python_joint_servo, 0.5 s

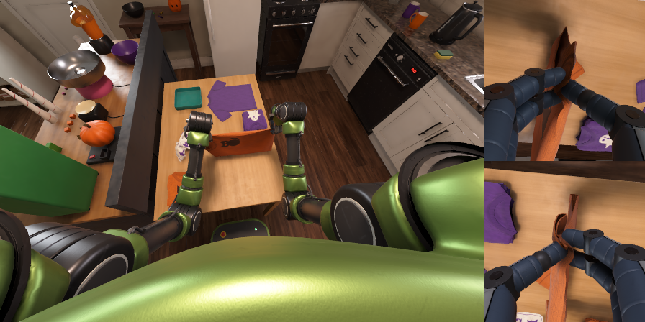R joints 5 9 114 10 -78 166, 575 -244 221, 10 0 -100, -98 -18 -10, 0, tips 0 -6 142, 12 6 144, -12 7 144. L joints -19 12 110 -19 -80 -156, 576 90 221, 10 0 -100, 99 14 10, 0, tips 0 6 142, 12 -7 144, -12 -8 145. Torso joints 708. Base. Camera 96 -10 892, 43 -6 -90, -15 -99 0
right.servo_j([0.087, 0.153, 1.989, 0.179, -1.364, 2.902])
right.gripper.move(0.000)
right.move_thumb(0.000, -0.006, 0.142)
right.move_index(0.012, 0.006, 0.144)
right.move_middle(-0.012, 0.007, 0.144)
left.servo_j([-0.336, 0.207, 1.916, -0.329, -1.392, -2.726])
left.gripper.move(0.000)
left.move_thumb(0.000, 0.006, 0.142)
left.move_index(0.012, -0.007, 0.144)
left.move_middle(-0.012, -0.008, 0.145)
torso.move(0.708)
base.move(0.000, 0.000, 0.000)

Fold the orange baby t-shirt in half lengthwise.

right.servo_j([0.101, -0.060, 2.048, 0.205, -1.183, 2.855])
right.move_thumb(0.000, 0.014, 0.130)
right.move_index(0.012, -0.009, 0.136)
right.move_middle(-0.012, -0.010, 0.135)
left.servo_j([-0.383, 0.005, 1.979, -0.383, -1.244, -2.628])
left.move_thumb(0.000, -0.014, 0.130)
left.move_index(0.012, 0.011, 0.135)
left.move_middle(-0.012, 0.010, 0.136)
